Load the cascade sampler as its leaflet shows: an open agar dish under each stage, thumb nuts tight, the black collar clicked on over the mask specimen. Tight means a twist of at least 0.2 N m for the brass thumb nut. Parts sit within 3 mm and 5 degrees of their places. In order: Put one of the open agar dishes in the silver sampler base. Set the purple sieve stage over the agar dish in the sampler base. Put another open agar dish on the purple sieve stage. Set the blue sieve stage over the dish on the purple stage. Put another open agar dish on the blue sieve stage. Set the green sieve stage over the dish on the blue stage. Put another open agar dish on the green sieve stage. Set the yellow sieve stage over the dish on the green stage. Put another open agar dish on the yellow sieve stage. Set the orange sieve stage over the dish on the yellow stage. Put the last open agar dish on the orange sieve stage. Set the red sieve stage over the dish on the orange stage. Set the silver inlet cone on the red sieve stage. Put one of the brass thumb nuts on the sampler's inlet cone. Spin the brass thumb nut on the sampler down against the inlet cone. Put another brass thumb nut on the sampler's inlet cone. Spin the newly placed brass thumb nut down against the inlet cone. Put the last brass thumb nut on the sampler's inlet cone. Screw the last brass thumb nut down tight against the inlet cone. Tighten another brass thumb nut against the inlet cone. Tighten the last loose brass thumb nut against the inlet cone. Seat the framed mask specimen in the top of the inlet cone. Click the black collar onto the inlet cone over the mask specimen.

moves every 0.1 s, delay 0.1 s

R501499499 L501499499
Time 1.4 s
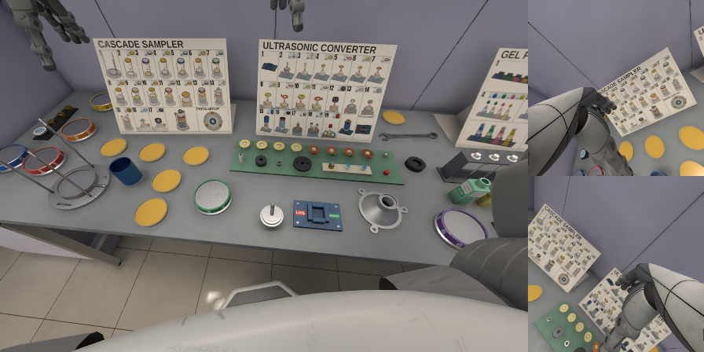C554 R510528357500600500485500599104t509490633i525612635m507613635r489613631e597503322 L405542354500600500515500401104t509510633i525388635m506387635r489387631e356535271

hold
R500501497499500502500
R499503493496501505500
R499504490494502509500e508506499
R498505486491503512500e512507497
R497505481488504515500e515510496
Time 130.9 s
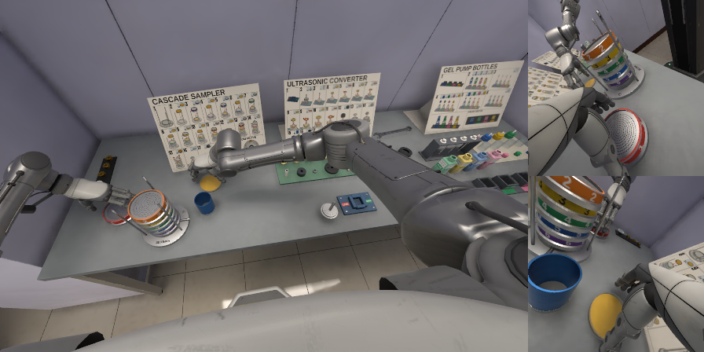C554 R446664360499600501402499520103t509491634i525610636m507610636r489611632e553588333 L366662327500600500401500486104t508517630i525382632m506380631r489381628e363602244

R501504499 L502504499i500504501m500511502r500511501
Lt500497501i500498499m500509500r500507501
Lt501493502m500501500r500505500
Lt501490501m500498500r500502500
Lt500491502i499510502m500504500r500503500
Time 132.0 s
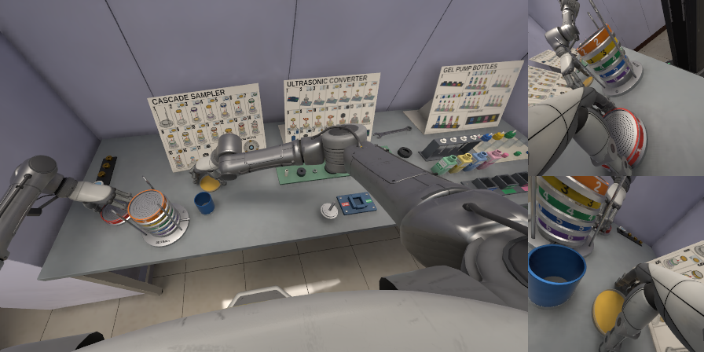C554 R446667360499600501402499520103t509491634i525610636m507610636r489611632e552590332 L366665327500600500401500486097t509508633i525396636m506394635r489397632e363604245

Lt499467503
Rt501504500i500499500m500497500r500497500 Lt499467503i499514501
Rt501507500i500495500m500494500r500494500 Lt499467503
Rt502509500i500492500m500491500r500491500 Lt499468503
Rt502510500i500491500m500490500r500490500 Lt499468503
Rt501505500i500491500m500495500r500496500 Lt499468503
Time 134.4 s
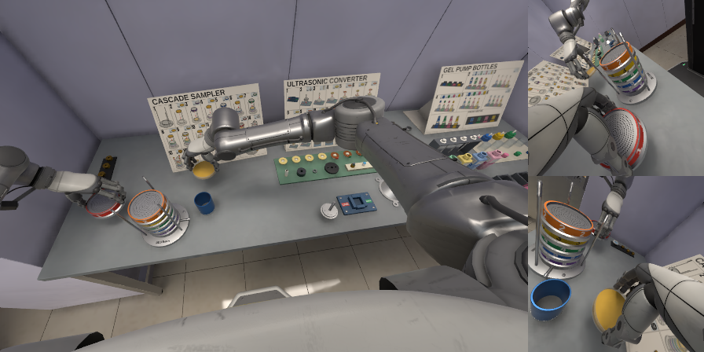C554 R446640360498600501401498516079t511505634i525599635m506601635r489596631e556575338 L366647326499600500405499469097t509508634i526396636m506394635r489397631e359598238

R497445494500495500500t500521499m500492500e497462508 L496473491501481500500t497469503
R494446489499495500500t500521499 L495474489500481500500t497469503
R489450481499495500500t500521499 L494474489500482500500t497469503
R484455475500496500500t500520499 L494475489500482500500t497469503i498514501
R478464468500496500500t500520499 L494475489500482500500t497469503
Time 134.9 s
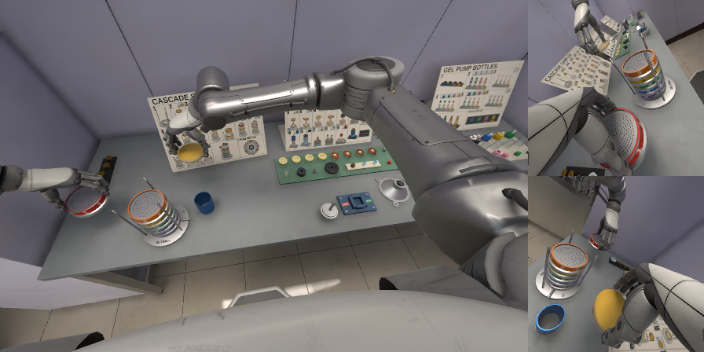C554 R442613354498600501400498507079t511505634i525599635m507601635r489596631e556556342 L363633322500600500421500438097t509508634i525396636m506394635r489397631e355594225

R474473463499495500500t500520499 L494475489500482500500t497469503r501506501
R471482459499495499500t500520499 L494475488500482500500t497469503
R470489457500495500500t500520499 L494475488500482500500t497469503
R469494456500495500500t500520499e465496494 L495475489500482500500t497469503r501505500
R470498455500495501500t500520499 L495475489500482500500t497469503
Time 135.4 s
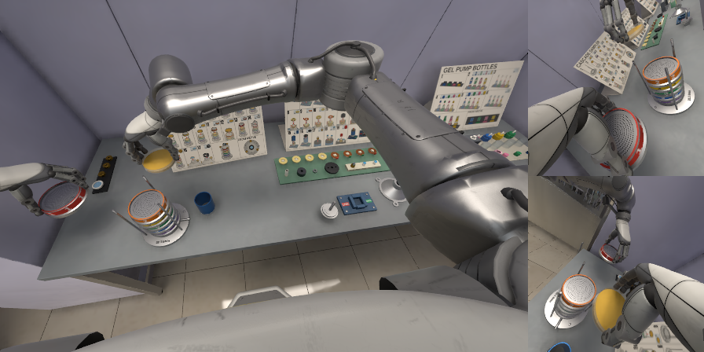C554 R427603334499600500400499498079t511505634i525599635m507601635r489596631e543549341 L359621316500600500447500415097t509508634i525396636m506394635r489397632e354589213

R471505458500496501500t500520499i499489501 L495475489500481500500t497469503
R475516462500496501500t500520499 L495474489500481500500t497469503
R482523473500496500500t500520499 L495474489500482500500t496469503
R492524487t499520499 L495475489500482500500t496469503
R499518495500499501500t499520499 L495477490500483501500t496469503
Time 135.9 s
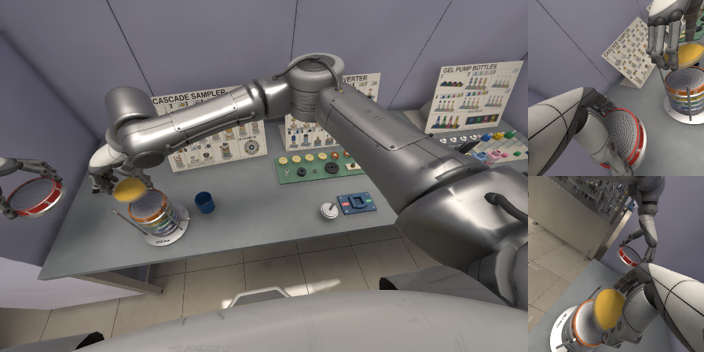C554 R413610316499600500400499491079t511505634i525600636m507602635r489596631e526553337 L355608311500600500479500402097t509508634i525396636m506394635r489397632e354585205

R502508499t499520499 L496480492500486501500t496469503
Rt499520499 L498485494500491500500t496469503
Rt499520499 L500492496500496500500t496469503
Rt499520499 Lt496469503
Rt499520499 Lt496469503
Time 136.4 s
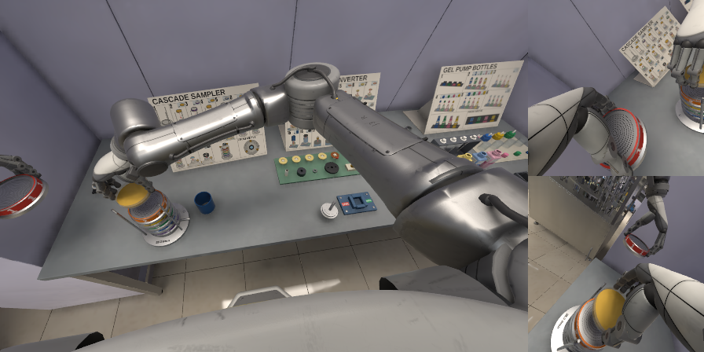C554 R413613316498600500400498490079t511505634i525600636m507602635r489596631e525557336 L353601308500600500498500400097t509508634i525396636m506394635r489397632e353583201

Rt499520499 Lt496469503
Rt499520499 Lt496469503m501515500
Rt499520499 Lt496469503
R502498499t499520499 Lt496469503
Rt499520499 Lt496469503m500515500
R502499499t499520499 Lt496469503
R502499499t499520499 Lt496469503
Rt499520499 Lt495469503
R502501499t499520499 Lt495469503
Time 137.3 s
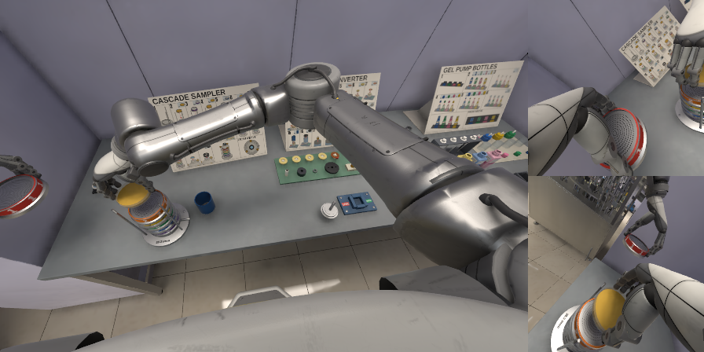C554 R413613316498600500400498490079t511505634i525600636m507602635r489596631e526557336 L353601308500600500497500400097t509508634i525396636m507394635r489397632e353583201

R502511499t499520499 Lt495469503
R503521499t499520499 Lt495469503
R504526499t499520499 Lt495470503
R504526499500501500500t499520499 Lt495470503
R503520498t499520499 Lt495470503r501506501
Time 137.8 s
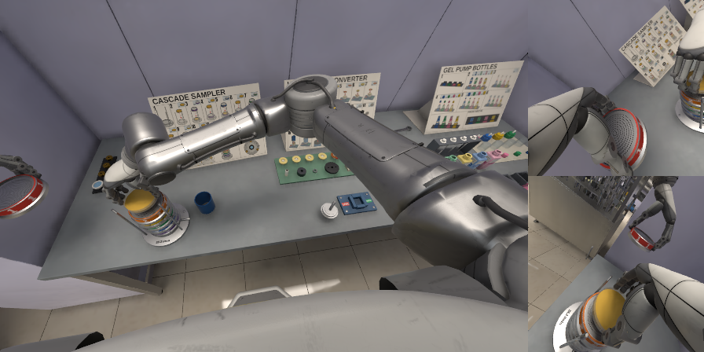C554 R414621316498600500400498490079t511505634i525600636m507602635r489596631e526562336 L353601308500600500497500400097t509508634i525396636m507394635r489397632e353583201

R501512498t499520499e496506497 Lt495470503
R501505499t499520499 Lt495470503e500501504
Rt498520499 Lt495470503r501505500
Rt498520499 Lt495470503r501504500
Rt498520499 Lt495470503
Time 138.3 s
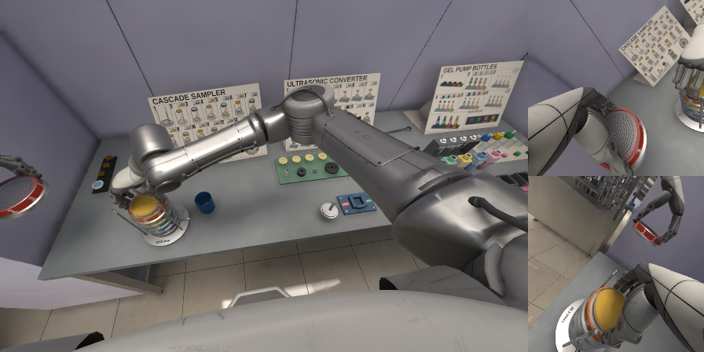C554 R414628316499600500400499491079t511505634i525600636m507602635r489596631e526567335 L353601308500600500497500400097t509508634i525396636m507394635r489397632e354583202

Rt499515500i500491501m500493500 Lt495470503r501505500
Rt499505500i500497500m500498500 Lt495470503
Rt500499500i500501500m500501500 Lt495470503
Rr500501500 Lt495470503
Ri500501500m500501500r500502500 Lt495470503
Rt500499500i500501500m500501500 Lt495470503
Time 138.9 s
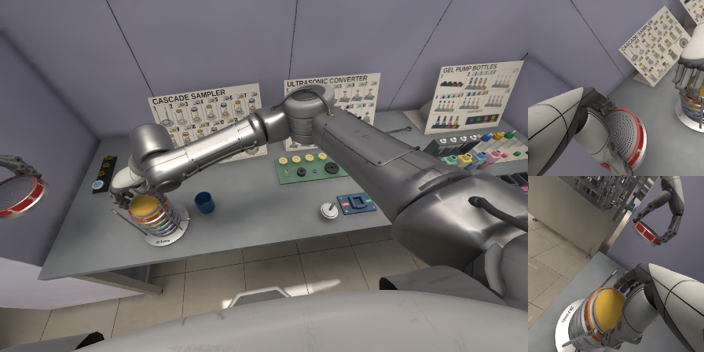C554 R414628316499600500400499491083t511503634i525601636m507603635r489596631e527566335 L353601308500600500497500400097t509508634i525396636m507394635r489397632e354583202

Rt500498500i500503500m500503500r500504500 Lt495470503r500506501
Rt499493500i500505500m500505500r500507500 Lt495470503
Rt499494500m500503500r500508500 Lt495470503
Ri500501500 Lt495470503r501505500
Rm500498500 Lt495470503
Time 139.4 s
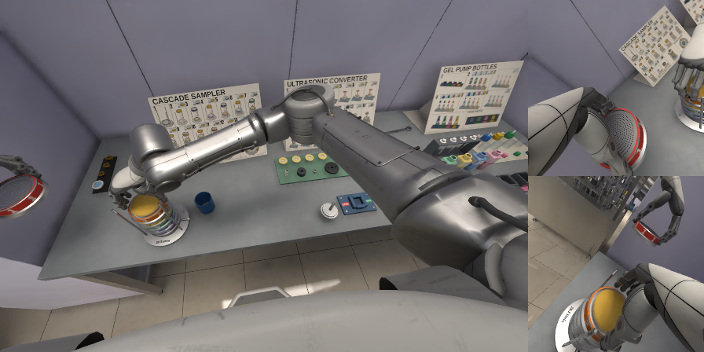C554 R414628316499600500400499491094t510497634i525606636m507607635r489604632e526566335 L353601308500600500497500400097t509508634i525396636m507394635r489397632e353583202

Lt495470503
Lt495470503
Lt495470503
Lt495470503
R501497499 L503498499500501500500t495470503
R501488499 L510498500500505500500t495470503i498513501
R502475499 L518497501500510501500t495470503
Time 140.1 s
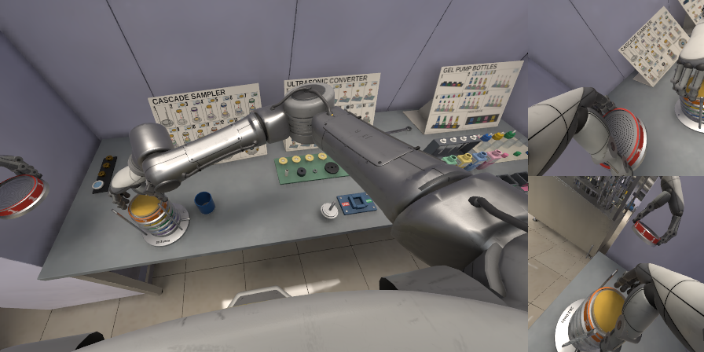C554 R414627316499600500400499491093t510496634i525606636m507606635r489606632e526566335 L354601308500600500496500400097t509508634i525396636m507394635r489397632e353583202

R502460499500499500500 L525496502500515501500t495470503
R505450500500498500500 L530496503500517500500t494470502
R518456509500497500500 L531496503500518499500t494470502
R532470517500495500500 L531496503500519500500t494470502
R543487524500494499500e537484510 L532496504500519500500t494470503
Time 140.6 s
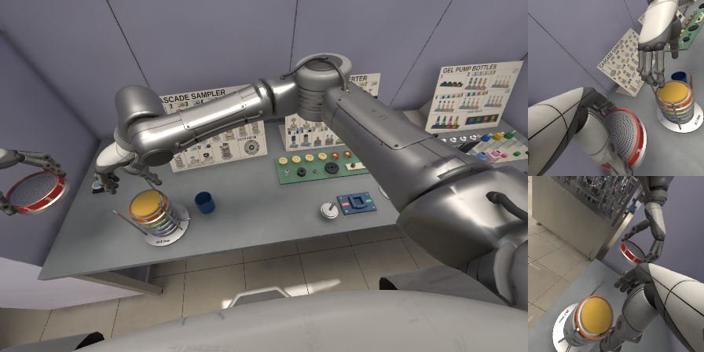C554 R417608318498600500401498489093t510496634i525606636m507606635r489606632e530554338 L366600310500600500471500404096t509508633i525396636m507394635r489397632e352581205

R548499528499493499500e542492509 L533496504500518500500t494471503e497499517
R550506528499494500500e545497507 L532497503500518499500t494471503
R550508528500494500500e545503504 L530497502500518499500t494470503
R549506527500494499500e543500502 L530495503500518499500t494470503
R550507525499494499500 L531496503500518500500t494470503
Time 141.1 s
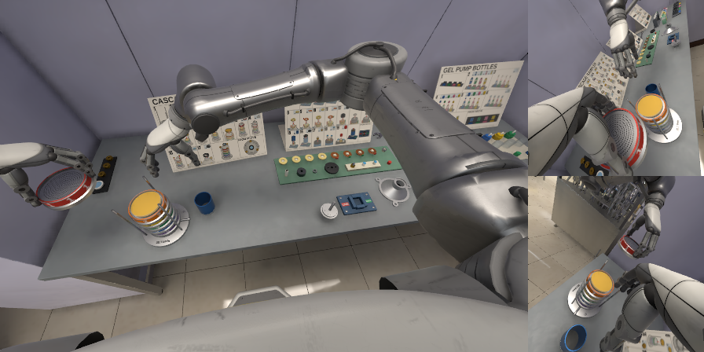C554 R440607332498600501403498478093t510496634i525606636m507606635r489606632e554550342 L382599312499600500440500420097t509508633i525397636m507394635r489397632e350580213

R551508525499494499500 L531497503500518500500t494470503
R552505525500494499500 L530494503500519500500t494470503
R553508523500494499500 L531496503500518499500t494470503
R553507522500494499500e538502492 L531496503500518499500t494470503
R553508520500494499500e535501491 L530498503500518499500t494470503
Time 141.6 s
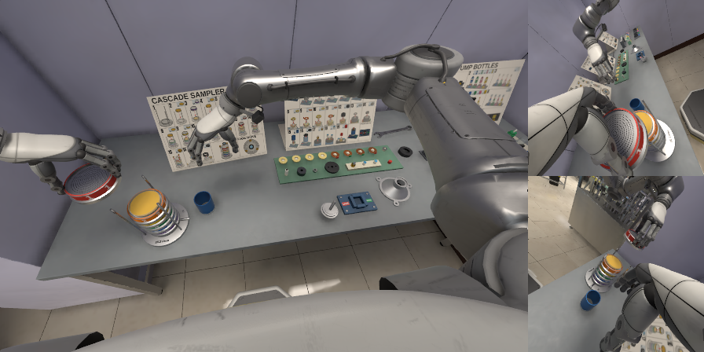C554 R469610346498600500406498466093t510496634i525606636m507606635r489606632e577551340 L399597314499600500415499447097t509509633i525397636m507394635r489397632e348577226

R554508519500494499500 L529501503500518500500t494470503
R555508518499494499500 L526510502500518500500t494470503
R555507517499493499500 L520516502501517499500t494470503
R555508515500493499500e529504487 L512520500500512499500t494470503r501506501
R556508513500494499500e529500486 L506519499500506500500t494470502
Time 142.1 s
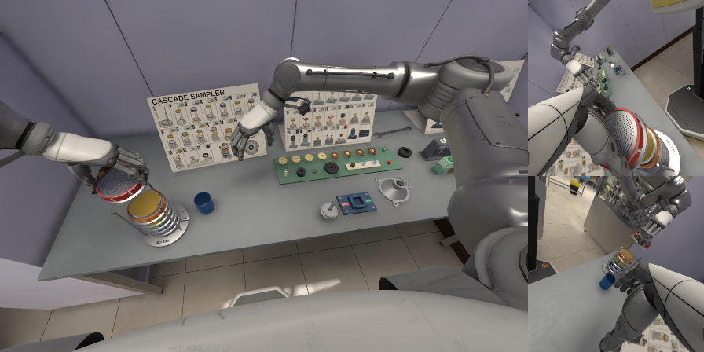C554 R497615356498600500411498455093t510496634i525606636m507606635r489606632e596553333 L412603316500600500403500477097t509509633i525397636m507394635r489397632e351582239

R556508511500494499500e528500485 L502512498t494470502r501505501
R556508510499494499500e524502486 Lt494471502
R557508510499494499500e522503486 Lt494471503r501504500
R557509508500494499500e522502485 Lt494471503
R557509506500494499500e522500484 L501498500t494471503
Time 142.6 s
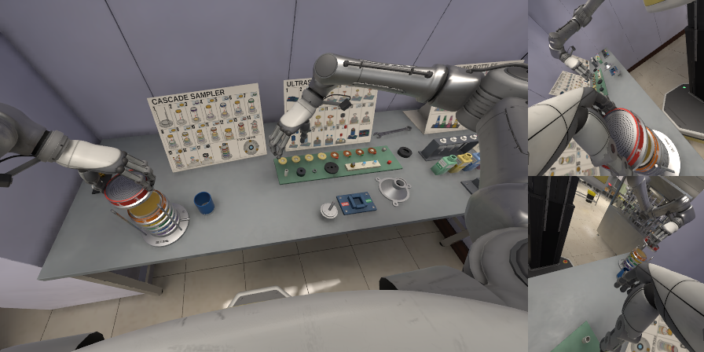C554 R523618361498600500416499446093t510496634i525606636m507606635r489606632e611553325 L412608316500600500402500480096t509508633i525397636m507394635r489397632e352585240

R558508505500494499500e518500486 Lt494470503
R557508503499494499500e517500486 Lt494471503r501505500
R557508501499494499500e516500486 Lt494471502
R557509500500494499500e516500485 L500499499500501500500t494471502
R557508499500494499500e514498486 L500498499t494471503e501503503
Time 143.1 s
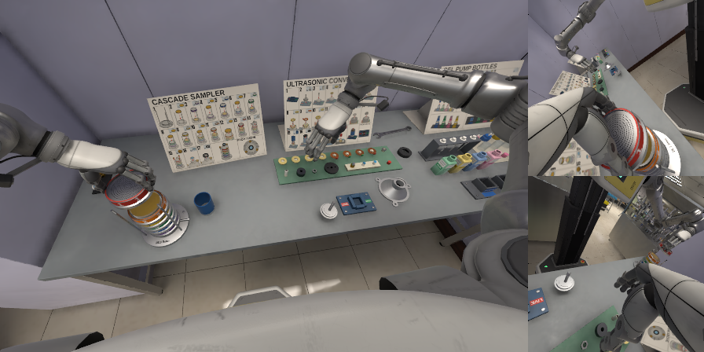C554 R553623364498600500422499437093t510496634i525606636m507606635r489606632e622553316 L412608316500600500402500480097t509509633i525397636m507395635r489398632e352585240

R557509497500494499500e513499487 Lt494471503
R557508496500494498500e513500486 Lt494471503
R557507494500494499500e511498488 Lt494470503
R557508492500494499500 Lt494470503
R557508491500494499500 Lt494471503
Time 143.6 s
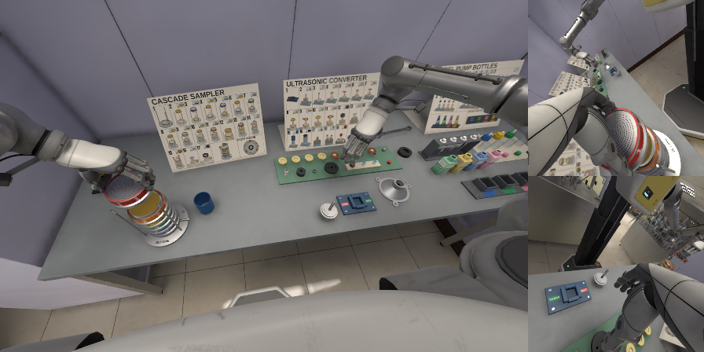C554 R586626362498600500431499428093t510496634i525606636m507606635r489606632e631550307 L412607316500600500402500481097t509509633i525397636m507395636r489398632e352585240

R556508490499494499500 Lt494471502
R556508489499494499500 Lt494471502
R556508488500494498500 Lt493471502
R555509486500494498500e506499491 Lt493471503
R553513485500494499500e504501494 Lt493471503
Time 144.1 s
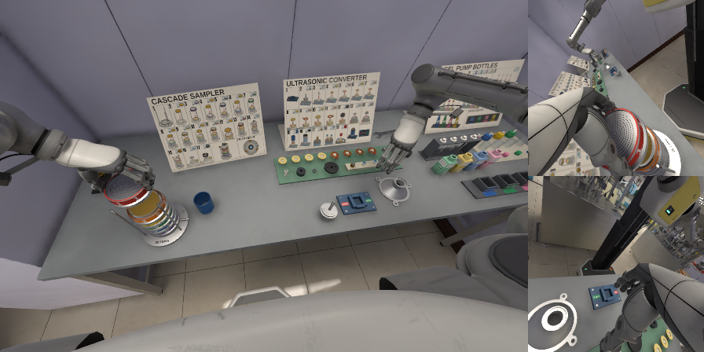C554 R615631357499600500439499421093t510496634i525606636m507606635r489606632e636551300 L412607316500600500402500481096t509508633i525397636m507395636r489398632e352586240

R545525487500494499500 Lt493471503
R534536490500494499500 Lt493471503
R519535494500496499500 Lt493471502
R508528497500498498500 Lt493471502
R502515498 Lt493471502
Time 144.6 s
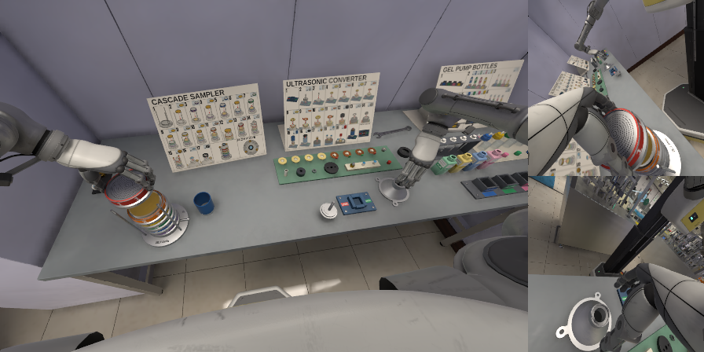C554 R632645352499600500446499416093t510496634i525606636m507606635r489606632e636557299 L412608316500600500402500481096t509508633i525397636m507395636r489398632e352586240

Lt493471503
Lt493471503
R500500498 Lt493471503
Lt493471502
Lt493471502
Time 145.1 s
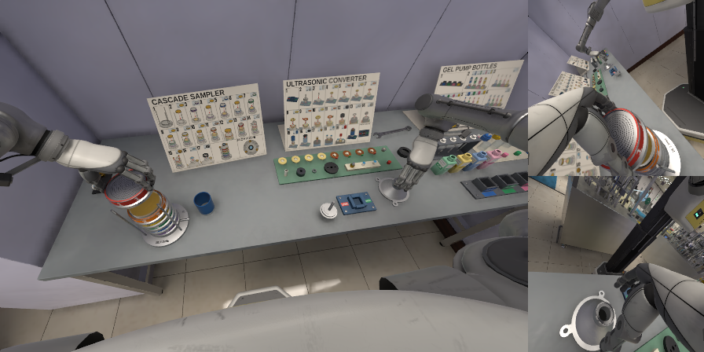C554 R633648352500600500447500415093t510496634i525606636m507606635r489606632e636559300 L412608316500600500402500481097t509509633i525397636m507395636r489398632e352586240

R499499499 L499500499t493471502
R497499499 Lt493471503r501505501
Lt493471503
L499499499t493471503
Lt493471502r501504500
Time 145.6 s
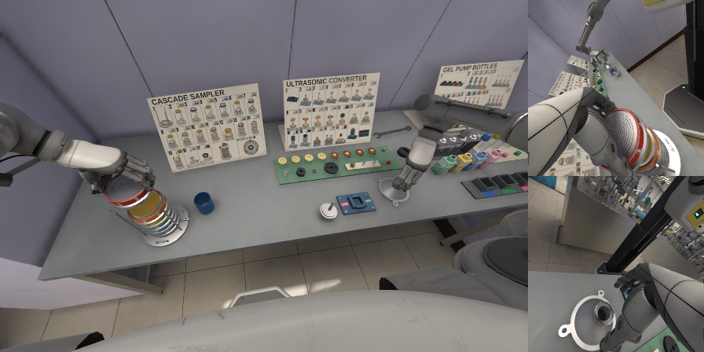C554 R632648352500600500447500415093t510496634i525606636m507606635r489606632e636559299 L412608316500600500402500481097t509509633i525397636m507395636r489398632e352586240

Lt493471502
Lt493471502
Rt500499500i500501500m500501500r499497500 Lt493471502
Rt500497500i500504500m500503500r498477496 Lt493471502r501505500
Rt499495500i500506500m500505500r499449478 Lt493471502
Rt499495499i500505499m500506500r501445452 Lt493471503
Rr501464450 Lt493471503
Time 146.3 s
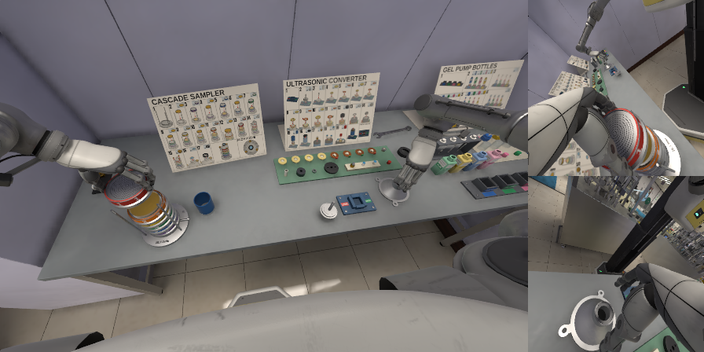C554 R632648352500600500447500415100t509493634i525610635m507608636r487578626e635559299 L412608316500600500402500481096t509508633i525397636m507395636r489398632e352586240

Rr502488468 Lt493471502
Rr501498489 Lt493471502
Rr501500494 Lt493471502
R500500499t501505501i501500500m500498500r500501495 L500502498t493467502i498514501m500515500r501506501
R500502499t501509501i500496500m500494500 L500510498t493467502m500516500
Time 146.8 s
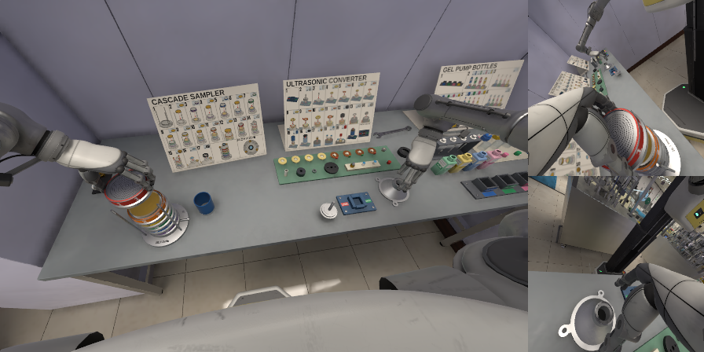C554 R632648352500600500447500415104t509490633i525610636m507612636r489543575e635559299 L412608316500600500402500481096t509508633i525397636m507395636r489398632e352586240

R499504498t502511501i500493500m500491500 L501519497501500500500t493466502i498515501
R499504498500499500500t502511500i500493499m500490500 L501529497t493466503r501505500
R499504499t502510500m500490500 L501532496501500499500t493466503
R500504499t502510500i500495499m500489500 L501527497t493466503
R499506499t502510500i500493500m500489500 L501519498t493466502
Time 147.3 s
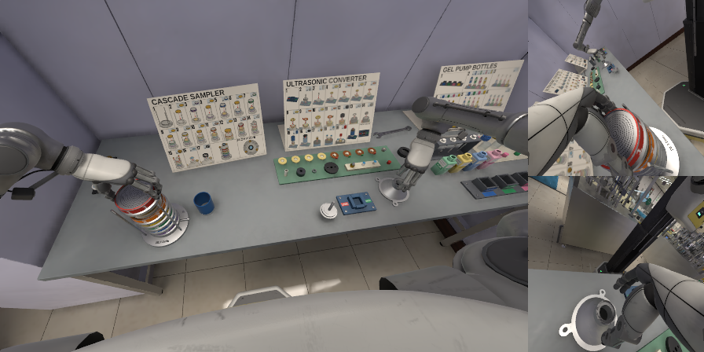C554 R632651352500600500448500415079t511505634i525600636m507600635r489543571e635561300 L412620315500600501402500481096t509509633i525397636m507395636r489398632e354592236

R499512499t502511500i500490500m500489500 L500512498t493466502
R500517499t502510500i500490500m500489500 L500508498t493466502
R500515498t501509500i500489500m500489500 Lt493466502
R500509498t501507500i500489500m500495500 Lt493466502
R500503499501500500500t499496500i500489500m500495500 L499500499501500500500t493466502
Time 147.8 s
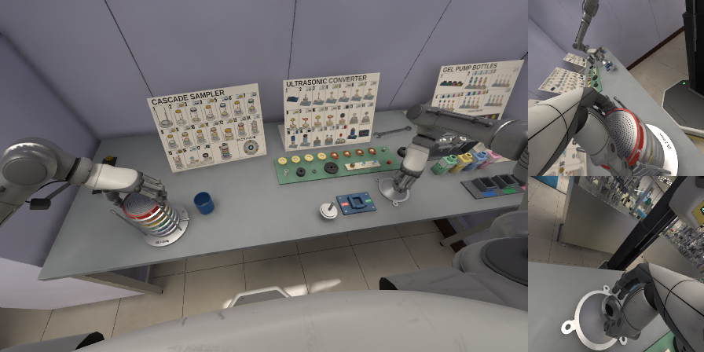C554 R632657352500600500448500415051t513519634i525588636m507584636r489543571e633566301 L413627315500600501402501481096t509508633i525397636m507395636r489398632e355595234

Ri500495500m500499500 Lt493466502
R499499499t500508499m500496499 Lt493467502
Rt502524496i499492498m500491497r500500497 Lt493467502
Rt503535491i498486496m499485495 Lt493467502
Rt503533490i498483495m499484494r500500497 Lt493467502
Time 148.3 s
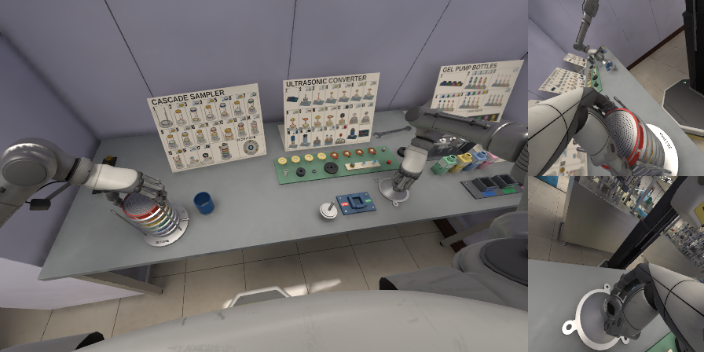C554 R632659352500600500448500415041t514521634i526579636m507578635r489543570e633566301 L413627315500600502402501481096t509508633i525397636m507395636r489398632e355595234

Rt503533490i498481495m499482494r500500497 Lt493467502r500506501
Rt503532490m500483494r500500497 Lt493467502
Rt502530491i498483496m500484495r500500497 Lt493467502
Rt502528493i498485497m500486496r500501497 Lt493467502r501505500
R500498499t501524493i498487497m500488496r500501497 Lt493467502
